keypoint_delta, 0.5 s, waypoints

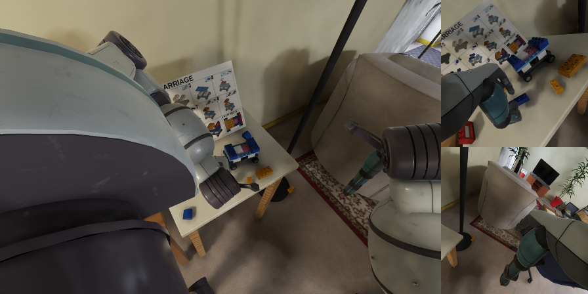R 382 458 246, 0 100 0, 85 0 52, 119, tips 21 -14 152, 30 130 154, 6 130 155. L 0 681 352, -1 100 6, 15 7 -99, 9, tips 24 -37 133, 26 -80 135, 8 -54 93. Base. Head 58 53. Camera 1458, 0 80 60, 100 0 0

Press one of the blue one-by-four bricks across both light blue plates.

R500500500i500500500m500500500 L501512500497500504499500496t500499500i500501500m500500499 B500500500
